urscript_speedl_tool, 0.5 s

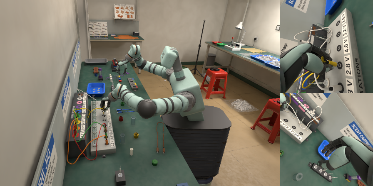R -114 523 1372, 0 100 0, -99 0 -16, 21, tips 13 22 105, 20 56 105, 6 56 105. L -203 670 1063, -24 95 -21, 79 6 -61, 2, tips 12 -32 104, 21 -50 106, 5 -43 104. Base. Camera 747, 2 45 89, 100 -5 0

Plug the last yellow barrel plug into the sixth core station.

speedl(in_tool([0.000, 0.000, 0.000, 0.00, 0.00, 0.00]), a=5) # right
rq_move(187) # right
set_thumb([0.000, 0.000, 0.000]) # right
set_index([0.000, 0.000, 0.000]) # right
set_middle([0.000, 0.000, 0.000]) # right
speedl(in_tool([0.000, 0.004, 0.020, 0.02, 0.20, -0.02]), a=5) # left
rq_move(255) # left
set_thumb([0.000, 0.000, 0.000]) # left
set_index([0.000, 0.000, 0.000]) # left
set_middle([0.000, 0.000, 0.000]) # left
set_base([0.000, 0.000, 0.000])
